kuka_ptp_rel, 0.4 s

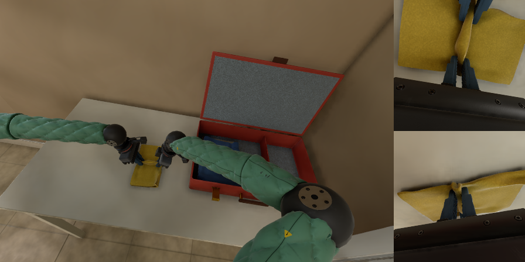R joints 104 35 -127 103 -64 45 -55, 744 -90 20, -10 36 -93, -97 -25 0, 10. L joints 73 37 -87 109 75 -66 -3, 721 -7 20, 10 -37 -92, -97 -25 -1, 11. Torso joints 606. Base. Camera 357 -304 799, 64 10 -76, 30 -95 12

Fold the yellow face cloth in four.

R: PTP_REL {A1 1.22, A2 0.30, A3 0.43, A4 0.58, A5 0.25, A6 1.20, A7 0.57}
R: GRIP(6.3)
L: PTP_REL {A1 0.73, A2 0.10, A3 0.71, A4 0.39, A5 1.36, A6 -1.00, A7 0.00}
L: GRIP(6.5)
